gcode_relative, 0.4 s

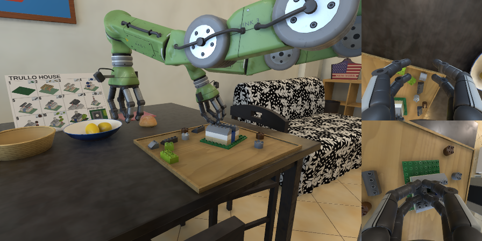R 458 -36 89, -24 -33 -91, -94 -17 31, 0, tips 18 -8 147, 18 8 147, -18 11 147, -18 -8 146. L 479 332 152, 0 0 -100, 96 26 0, 45, tips 19 30 147, 18 -30 147, -18 -31 147, -18 30 147. Base. Camera -137 541 303, 80 -54 -26, -56 -83 -1

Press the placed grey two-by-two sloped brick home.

T1 G91 G1 X0.9 Y0.2 Z26.3
T1 M100 (middle) 0.0 5.8 0.5
T1 M100 (ring) 0.0 14.4 -5.3
T2 G91 G1 X0.3 Y0.1 Z-0.2 A0.0 B0.0 C0.0 S44.4
